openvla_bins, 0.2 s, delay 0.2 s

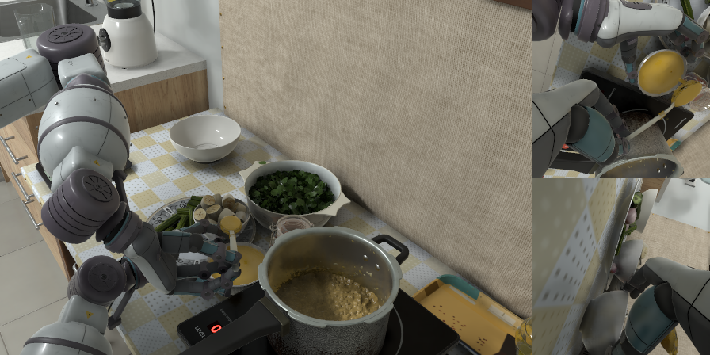R -87 168 1014, 96 19 22, -6 -62 79, 113, tips 22 -11 153, 30 123 156, 6 123 155. L -61 140 838, 99 4 16, 12 -87 -48, 0, tips 22 -48 153, 30 -65 155, 6 -64 154. Camera 768, 0 -83 -56

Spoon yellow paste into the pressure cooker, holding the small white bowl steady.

128 128 128 128 128 128 210 128 128 128 128 128 128 128 128 128 128 128 128 128 128 127 1 128 128 128 128 128 128 128 128 128
